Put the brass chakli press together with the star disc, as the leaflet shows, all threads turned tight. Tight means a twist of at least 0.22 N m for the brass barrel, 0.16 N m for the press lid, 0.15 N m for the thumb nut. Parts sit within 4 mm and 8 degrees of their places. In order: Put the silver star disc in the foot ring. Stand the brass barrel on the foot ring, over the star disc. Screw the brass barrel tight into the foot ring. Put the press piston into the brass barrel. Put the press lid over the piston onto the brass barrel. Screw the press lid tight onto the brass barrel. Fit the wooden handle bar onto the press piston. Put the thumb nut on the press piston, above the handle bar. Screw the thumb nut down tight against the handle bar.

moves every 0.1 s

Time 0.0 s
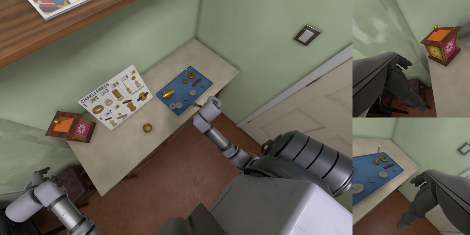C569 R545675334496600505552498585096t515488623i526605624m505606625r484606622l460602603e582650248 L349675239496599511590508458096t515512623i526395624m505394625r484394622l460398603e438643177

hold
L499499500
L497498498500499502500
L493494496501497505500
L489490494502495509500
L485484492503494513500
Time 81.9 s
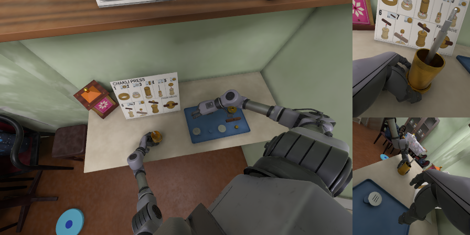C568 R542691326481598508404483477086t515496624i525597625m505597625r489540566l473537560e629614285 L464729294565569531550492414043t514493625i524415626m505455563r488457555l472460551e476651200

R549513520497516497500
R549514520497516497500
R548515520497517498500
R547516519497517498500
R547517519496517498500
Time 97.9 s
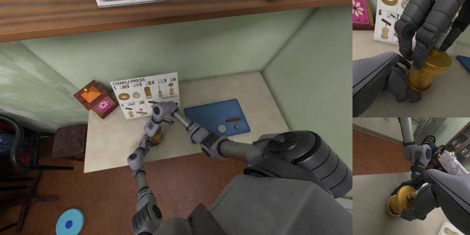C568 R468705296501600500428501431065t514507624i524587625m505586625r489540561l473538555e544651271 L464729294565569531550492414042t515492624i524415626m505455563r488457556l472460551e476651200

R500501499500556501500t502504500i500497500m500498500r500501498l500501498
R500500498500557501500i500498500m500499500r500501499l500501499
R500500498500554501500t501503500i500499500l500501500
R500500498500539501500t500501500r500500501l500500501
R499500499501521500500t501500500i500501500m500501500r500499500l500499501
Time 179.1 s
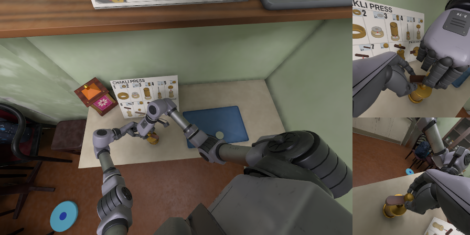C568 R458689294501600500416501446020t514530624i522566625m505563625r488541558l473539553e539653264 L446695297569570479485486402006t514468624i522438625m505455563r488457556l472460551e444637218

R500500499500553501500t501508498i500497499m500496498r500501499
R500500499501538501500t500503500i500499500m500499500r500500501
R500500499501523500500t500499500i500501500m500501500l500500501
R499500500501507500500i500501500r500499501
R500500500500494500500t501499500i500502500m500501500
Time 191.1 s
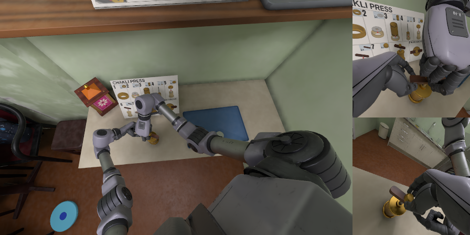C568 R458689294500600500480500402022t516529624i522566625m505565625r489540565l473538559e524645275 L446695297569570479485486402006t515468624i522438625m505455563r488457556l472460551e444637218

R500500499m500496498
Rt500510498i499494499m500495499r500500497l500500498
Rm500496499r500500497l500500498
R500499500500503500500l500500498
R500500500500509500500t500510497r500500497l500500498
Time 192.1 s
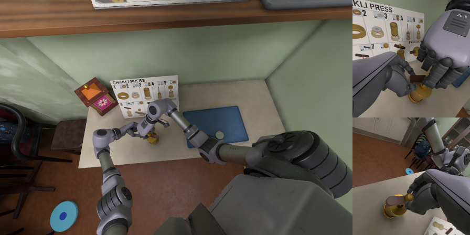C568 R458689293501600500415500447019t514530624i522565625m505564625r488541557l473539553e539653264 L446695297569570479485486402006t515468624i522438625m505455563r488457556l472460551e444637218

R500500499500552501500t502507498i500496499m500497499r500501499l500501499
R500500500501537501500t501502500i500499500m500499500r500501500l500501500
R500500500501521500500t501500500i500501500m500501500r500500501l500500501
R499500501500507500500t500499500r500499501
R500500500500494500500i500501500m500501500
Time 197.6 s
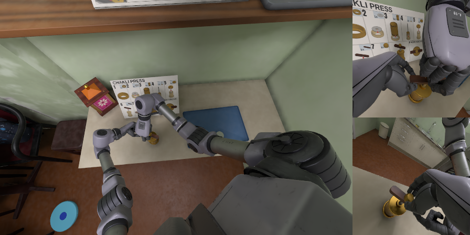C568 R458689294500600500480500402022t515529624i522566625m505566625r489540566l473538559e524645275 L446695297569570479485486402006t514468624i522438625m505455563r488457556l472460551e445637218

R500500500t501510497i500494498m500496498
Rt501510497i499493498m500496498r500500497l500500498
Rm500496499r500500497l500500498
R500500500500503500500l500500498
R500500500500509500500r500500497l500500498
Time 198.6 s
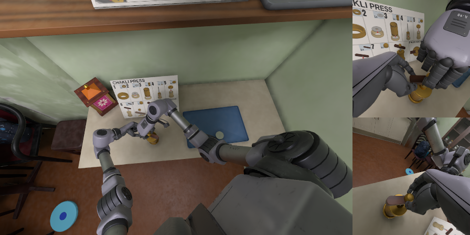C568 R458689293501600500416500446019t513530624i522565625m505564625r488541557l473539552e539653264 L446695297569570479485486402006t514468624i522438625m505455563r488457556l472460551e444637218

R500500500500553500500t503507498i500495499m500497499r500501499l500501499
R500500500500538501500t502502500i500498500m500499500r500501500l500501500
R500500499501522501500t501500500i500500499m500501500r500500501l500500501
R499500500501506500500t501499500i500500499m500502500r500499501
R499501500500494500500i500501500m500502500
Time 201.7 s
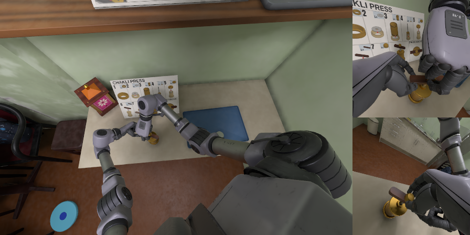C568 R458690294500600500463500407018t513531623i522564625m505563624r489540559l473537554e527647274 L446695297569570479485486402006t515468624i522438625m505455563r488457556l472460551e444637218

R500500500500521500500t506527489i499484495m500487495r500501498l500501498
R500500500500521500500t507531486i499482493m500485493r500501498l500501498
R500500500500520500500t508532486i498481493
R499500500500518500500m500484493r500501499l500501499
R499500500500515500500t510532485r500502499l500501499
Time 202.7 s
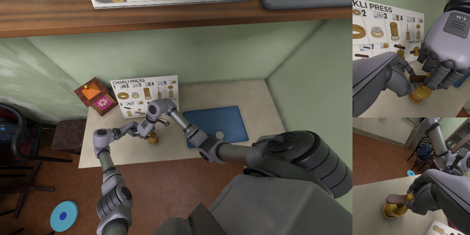C568 R458690293500600500425499434017t511532623i522564625m505563624r488543555l472540551e537652267 L446695297569570479485486402006t514468624i522438625m505455563r488457556l472460551e444637218

Rt509525491i499486495m500488495
Rt503509498i500495499m500496499
Rt499500500i500501500m500501500
Rt500500499
R500500500t500500499i500501500m500501500
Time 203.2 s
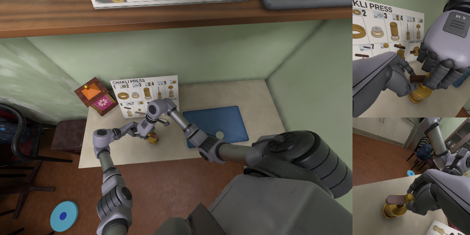C568 R458690293500600500425499434021t510529624i522566625m505565625r488543555l472540551e537652267 L446695297569570479485486402006t515468624i522438625m505455563r488457556l472460551e444637218

Rt501500500i500501500m500501500
Rt501498500i500503500m500503500
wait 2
Rt501498500i500499500m500499500r500499502l500499502
Rt504500501i500498500m500499501r501497511l501498509
Rt503499501i500499500m500501501
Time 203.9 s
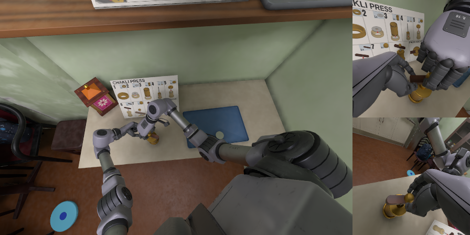C568 R458690293500600500425499434026t513526623i522568625m505567625r488542558l473538553e537652267 L446695297569570479485486402006t515468624i522438625m505455563r488457556l472460551e444637218

Rt503509499i500495499m500497499r500498506l500499505
Rt501500501i500498500m500498500r500500502l500500502
Rt501502500m500498500
Rt501509498i500495499m500496499r500500499l500500499
Rt502518494i499491497m500492496r500500497l500500497 Lt506470487
Rt503527489i499486495m500488494
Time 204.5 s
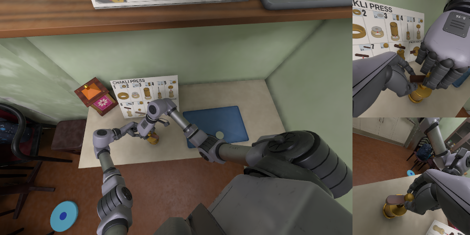C568 R458690293500600500425500434019t515530624i522565625m505564625r489540564l473538558e537652267 L446695297569570479485486402006t515468624i522438625m505455563r488457556l472460551e444637218

Rt503530487i499484494m500487494r500500497l500500498
R500500500500501500500t504531486i499483494m500486494r500500497l500500498
R500500500500503500500t503524491i499486496m500489496l500500498
R500500500500507500500t502521492i499488496m500490496r500500497l500500498
R500501500500512500500r500501497l500501498
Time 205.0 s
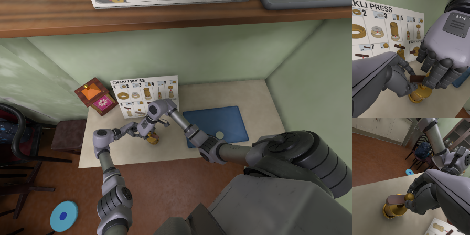C568 R458690294500600500421499438018t515531623i522565625m505564624r489540560l473538555e538653266 L446695297569570479485486402006t514468624i522438625m505455563r488457556l472460551e444637218

R500501499500516500500t503521492l500501498
R500501500500519499500t505523491i499487496m500489495r500501498l500501498
R500501500500521499500t506527489i499486495m500487494r500501498l500501498
R499500500501521500500t508530487i499484494m500485493
R499500500501521500500t509531486i499483494m500484493r500501499l500501499
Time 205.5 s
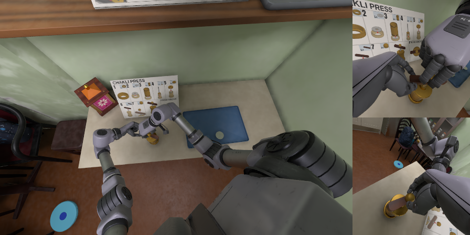C568 R458690293500600500405500468017t510532623i522563625m505564624r488542556l472539552e543655259 L446695297569570479485486402005t514467623i522438625m505455563r488457556l472460551e444637218

R499500501501519500500t511531486r500501499l500501499 Lt507472488
R500500501500515500500t512531486
R500500500500511500500t509524491i499487496m500489496
R500500500500506500500t503508498i500495499m500497499 Lt508473489i498531483
Rt500499500i500499500m500501500r500499501l500499501
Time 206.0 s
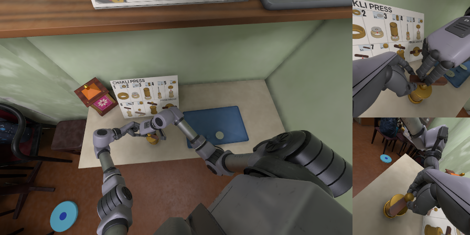C568 R458690293500600499400500491017t509532623i522565625m505563624r488543555l472540551e545656253 L446695297569570479485486402005t514467623i522438625m505455563r488457556l472460551e444637218

R500499500t500499500i500500499m500501500
R500499500501498500500t501501500i500498499m500499500
R500500500500481500500i500498500m500499500 Lt507470487i498532483
R500500500500463500500t501500500i500501500m500502500
R500500501500456500500t501498500i500503500m500505500 Lt506469486
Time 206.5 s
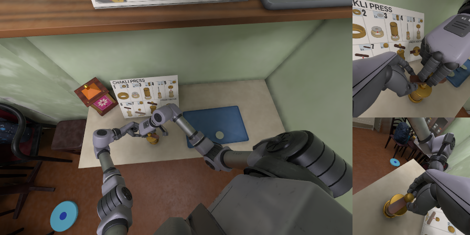C568 R458690294500600500407500464021t509530623i522566625m505564625r488542556l472539552e543655260 L446695297569570479485486402006t515468624i522439625m505455563r488457556l472460551e444637218

R500500500499458500500t500497499i500503499m500505499
R499499500499473500500m500503499
Rt502497500m500500501r500499502l500500502
Rt503498501i500500501r500499505l500499504
Rt505499502i500501501m500501501r500498509l500498507
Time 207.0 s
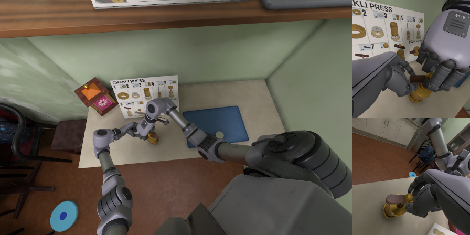C568 R458690293500600500429500430028t511526623i522569625m505568625r488541558l473539554e536652268 L446695297569570479485486402006t515468624i522439625m505455563r488457556l472460551e444637218

Rt504503501i500498500m500498500r500499508
Ri500496500m500497500
Rt502508498i500495499m500495499r500500501
Rt501500500i500501500m500499500l500500501
Ri500501500
Rt501507498i500496499m500497499r500500499l500500499
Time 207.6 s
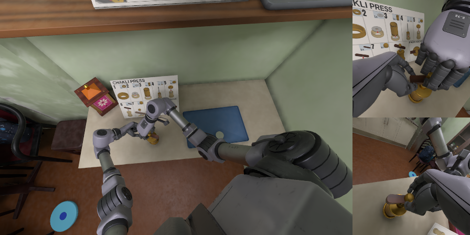C568 R458690293500600500428500430024t515528624i522567625m505566625r489540566l473537560e536652268 L446695297569570479485486402006t515468624i522439625m505455563r488457556l472460551e444637218

Rt501517495i499491498m500492497r500500497l500500497
Rt502523492i499488497m500489496
Rt502521493i499490497r500500497l500500497
Rt503524492i499488497m500489496r500500497
Rt502522492i499489497m500490496l500500498
Rr500500497l500500498
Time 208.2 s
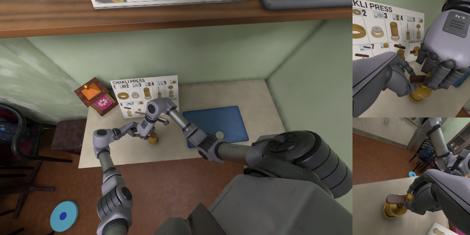C568 R458690294500600500428500430018t515531624i522564625m505563625r489540561l473537555e536652268 L446695297569570479485486402006t515468624i522439625m505455563r488457556l472460551e444637218

R500500500500501500500t502523491r500501497l500501498
R500501500500502500500i499488496l500501498
R500501500500507500500
R500501500500512500500r500501498l500501498
R500501500501517500500t504526490i499487496m500488495
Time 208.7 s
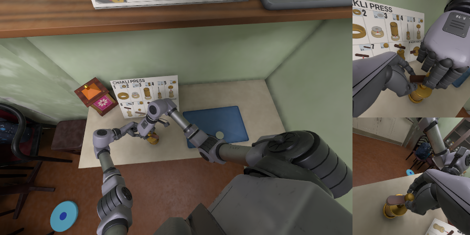C568 R458690293500600499422500438018t514531623i522564625m505564625r488541558l473538552e538653266 L446695297569570479485486402006t514468624i522438625m505455563r488457556l472460551e444637218

R500501500501519500500t505530488i499485495m500486494
R500501500500521500500t507533485i499483494m500484492r500502499l500501499
R499501500500521500500
R499501500500521500500t510532485 Lt507471488
R499501501501519500500l500501500
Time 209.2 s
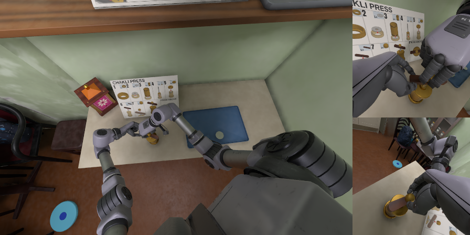C568 R458690293500600499405500470017t509532623i522563624m505564624r488543556l472540551e543655258 L446695297569570479485486402005t514467623i522437625m505455563r488457556l472460551e444637218

R499501501501516500500t513533485i499485494 Lt508473489
R500501501501511500500
R500501500500506500500 Lt508474489i498531483
Rt513532485i498482493
hold
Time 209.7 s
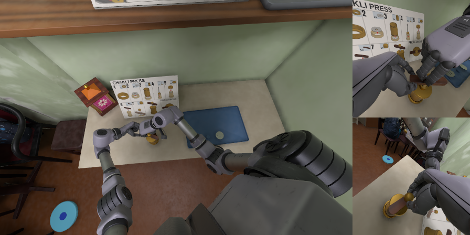C568 R458690293500600500401500487016t510533623i522565625m505562624r488543556l472540551e545656254 L446695297569570479484486402005t514467623i522438625m505455563r488457556l472460551e444637218

hold
R501500500t514532485m500486494 Lt508472488i498533482
R501499500t511525490i499486495m500490496 Lt506479492i498526488
Rt503508498i499495499m500496499 Lt502493498i499509497
Rt499499500i500499500m500500499 Lt500501500i500499500
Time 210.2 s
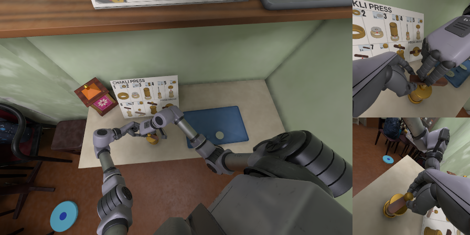C568 R458690294500600500401500486017t512533623i522566625m505562624r488543556l472540551e545656254 L446695297569570479484486402006t514467623i522437625m505455563r488457556l472460551e444637218

Ri500499500m500501500
Rt500499500i500500499 Lt500501500
Ri500501500m500501500 Lt500501500i500500499
Rt501498500i500503500m500503500 Lt500503500i500499500
Rt502491500i501507500m500508500r500499503l500499502 Lt501509500i501494500m500501503r500501503l500501502
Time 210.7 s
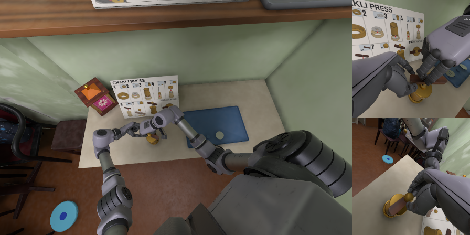C568 R458690294500600500401500487022t510530623i522568625m505565624r488543556l472540551e545656254 L446695297569570479485486402010t514469624i522434625m505455563r488457556l472460551e444637218

Rt504487501i501509500m500512501r500497506l501498505 Lt501511501i501489500m500501507r500502506l500501504
Rt503491501i501506500m500509501r500497506l501497506 Li501490500m500502507r500503507l500501504
Ri500502500m500503501r500498506l500498506 Li500496500m500500506r500501506l500501505
Rt501500500i500499500r500500505 Li500501500m500500505r500500504l500501504
R501498500 L499497500i500503500l500501504
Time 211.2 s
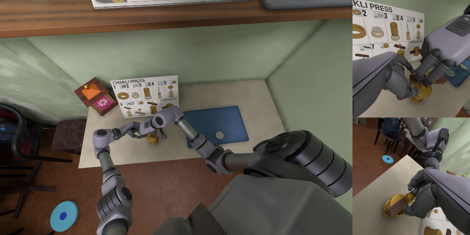C568 R458690293500600500401500487042t514519624i523575625m505575625r489540564l473537558e545656254 L446695297569570479485486402024t515480625i523425626m505457572r489460564l473462557e444637218

R506486502502500502500r500500502l500500501 L492484501
R513475506504501504500 L484472498r500500501
R525479511507501508500 L481475483501499500500
R536490513509501510500 L481487466501498499500
R544496513510500511500 L484496455m500500501
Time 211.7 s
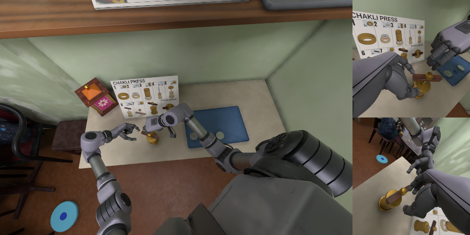C568 R468681298489599510401491488040t514519624i523575625m505574625r489540566l473537559e560657256 L438686290569570481486487402024t515480625i523426626m505457574r489460566l473462559e443641210

R543496516510500512500 L482497454
R539496517509499511500 L483497459
R536497514508499510500 L486498464499501500500
R529498511506500508500 L489499471499502500500
R521499509504500505500 L492499479
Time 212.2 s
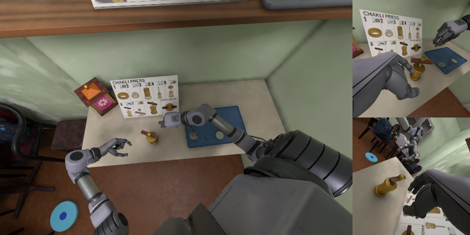C568 R487679306471593524405474484040t514519624i523575625m505574625r489540566l473537559e592649262 L430684269569570481486487402024t515480625i523427626m505457574r489460566l473462559e440646194

R511499506 L495499489
R504500502501500501500 L498500497
hold
hold
hold
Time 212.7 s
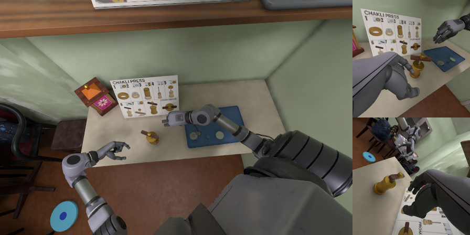C568 R490678307468591526405472483040t514519624i523575625m505574625r489540566l473537559e597647264 L429684266569570480485487402024t515480625i523427626m505457574r489460566l473462559e440646192

hold
hold
hold
hold
hold
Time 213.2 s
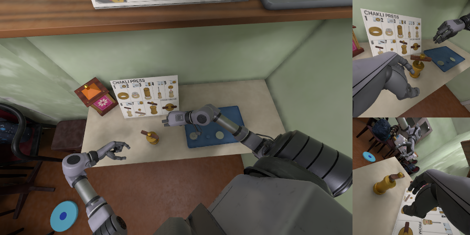C568 R490678307468591526405472483040t514519624i523575625m505574625r489540566l473537559e597647264 L429684266569570480485487402024t515480625i523427626m505457574r489460566l473462559e440646192

hold
hold
hold
hold
hold
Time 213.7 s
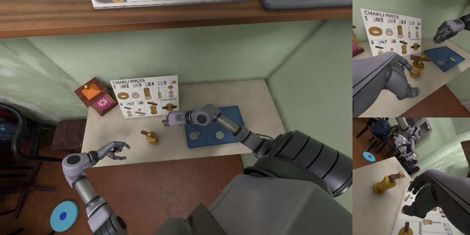C568 R490678307468591526405472483040t514519624i523575625m505574625r489540566l473537559e597647264 L429684266569570480485487402024t515480625i523427626m505457574r489460566l473462559e440646192

done
